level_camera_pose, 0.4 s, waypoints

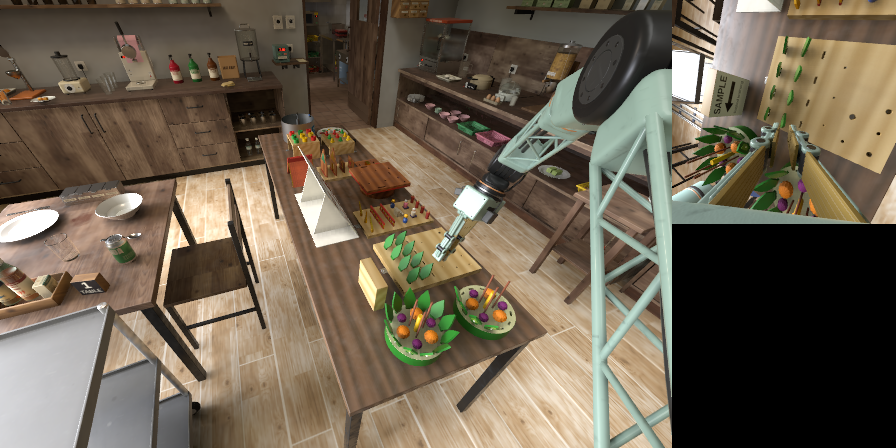R 361 676 649, -39 91 -17, 80 42 43, 17. Base. Camera 788, 0 64 77, 100 0 0
R590669412461591483580542543017 B500500500

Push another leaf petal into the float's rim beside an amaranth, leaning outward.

R589673413456588485583547529017
